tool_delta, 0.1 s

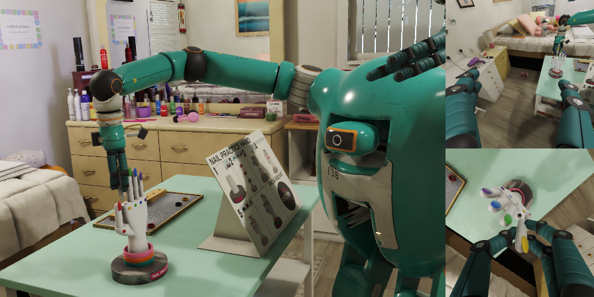R -265 319 1040, 1 100 3, 38 3 -92, 0, tips 0 -9 144, 12 15 147, -12 -2 143. L 246 55 701, -93 37 2, 9 15 99, 126, tips 0 75 145, 12 -74 147, -12 -74 147. Base. Camera 564, -1 23 97, 100 5 0

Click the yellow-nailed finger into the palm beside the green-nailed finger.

R502498500500500498500t500513494i500476488m500494497 L500500500500500500500 B500500500
